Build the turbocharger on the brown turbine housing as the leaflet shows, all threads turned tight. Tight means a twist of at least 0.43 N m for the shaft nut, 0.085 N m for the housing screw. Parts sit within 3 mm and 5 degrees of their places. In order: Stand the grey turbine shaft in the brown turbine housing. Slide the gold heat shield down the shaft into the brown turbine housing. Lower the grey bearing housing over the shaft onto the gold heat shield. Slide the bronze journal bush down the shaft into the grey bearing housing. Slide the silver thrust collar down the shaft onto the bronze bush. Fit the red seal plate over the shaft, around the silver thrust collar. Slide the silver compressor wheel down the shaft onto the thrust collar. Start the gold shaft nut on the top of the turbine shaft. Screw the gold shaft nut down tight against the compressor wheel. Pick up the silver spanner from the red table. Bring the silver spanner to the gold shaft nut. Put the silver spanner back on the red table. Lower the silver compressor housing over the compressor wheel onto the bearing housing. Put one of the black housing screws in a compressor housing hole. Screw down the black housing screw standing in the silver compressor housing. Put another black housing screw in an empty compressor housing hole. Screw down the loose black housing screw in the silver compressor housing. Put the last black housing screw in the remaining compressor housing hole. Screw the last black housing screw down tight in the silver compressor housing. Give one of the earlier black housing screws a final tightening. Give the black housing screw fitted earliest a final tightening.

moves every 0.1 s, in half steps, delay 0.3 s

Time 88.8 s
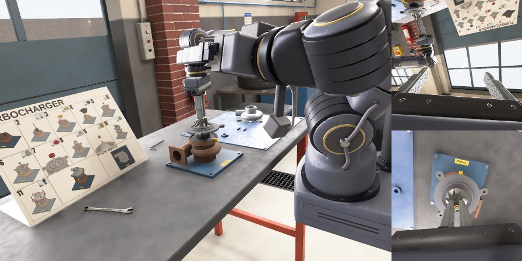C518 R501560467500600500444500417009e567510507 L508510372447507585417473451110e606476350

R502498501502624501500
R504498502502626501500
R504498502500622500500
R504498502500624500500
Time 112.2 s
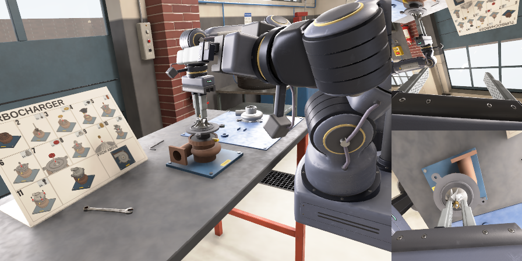C518 R501560467501600500422500563017e569503504 L508510372447507585417473451110e606476350

R502498501500376500500
R503500499500378500500
R503500499500376500500e492528510
R502498501500376500500
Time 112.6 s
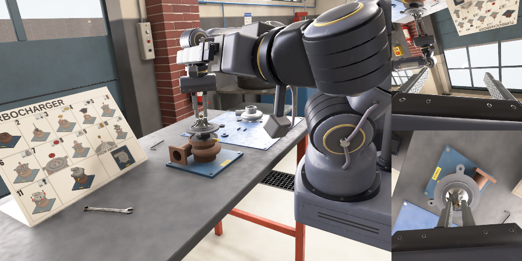C518 R501560467500600500402500482017e568507506 L508510372447507585417473451110e606476350

R502498501500384500483
R502498501500424500500
R504498500500468500500
hold
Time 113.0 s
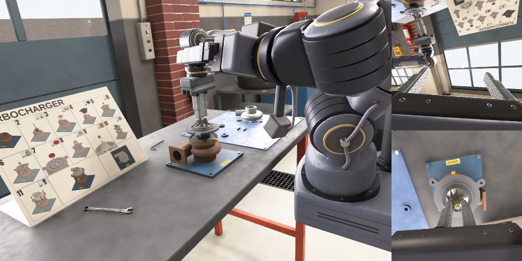C518 R501560467500600500451500413017e567512508 L508510372447507585417473451110e606476350

hold
hold
hold
hold
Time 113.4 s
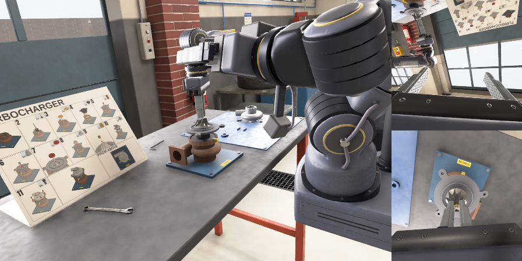C518 R501560467500600500472500404009e566512508 L508510372447507585417473451110e606476350

R502498501500548500500
R502498501500594500500
R502498501502618501500
R502498501502620501500
R502498501502620501500
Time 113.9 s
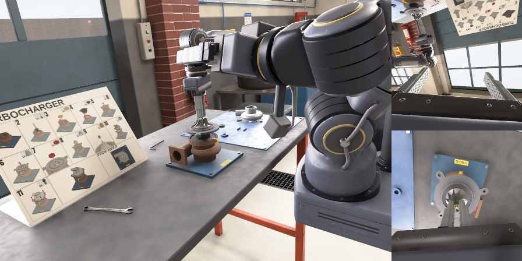C518 R501560467501600499444500417009e567511508 L508510372447507585417473451110e606476350

R504498502500622500500
R504498502500620500500
R504498502500620500500
R503498499500622500500
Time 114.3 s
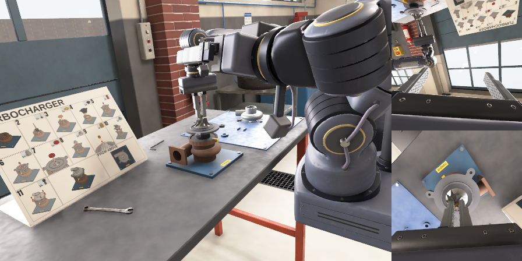C518 R501560467500600500401500487009e568507506 L508510372447507585417473451110e606476350

R503498499502620501500
R503498499503620499500
R504498502500620500500e504486491
R504498502500622500500
